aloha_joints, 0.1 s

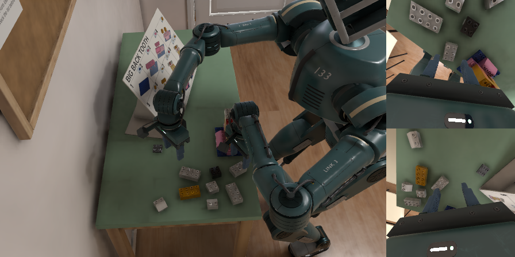R joints 90 4 -89 63 -90 91 32, 527 19 831, -1 0 -100, 46 -89 0, 51. L joints 84 30 -93 123 82 -88 -68, 327 66 783, 0 0 -100, 32 -95 0, 51. Torso joints 260. Base. Camera 590 683 1694, -12 -64 -76, -97 22 -3
[1.464, 0.520, -1.619, 2.153, 1.437, -1.541, -1.182, 0.47, 1.571, 0.067, -1.558, 1.108, -1.567, 1.587, 0.560, 0.47, 0.260, 0.000, 0.000, 0.000]

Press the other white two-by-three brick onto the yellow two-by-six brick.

[1.465, 0.521, -1.620, 2.157, 1.431, -1.541, -1.180, 0.47, 1.568, 0.041, -1.561, 1.053, -1.574, 1.578, 0.534, 0.47, 0.260, 0.000, 0.000, 0.000]
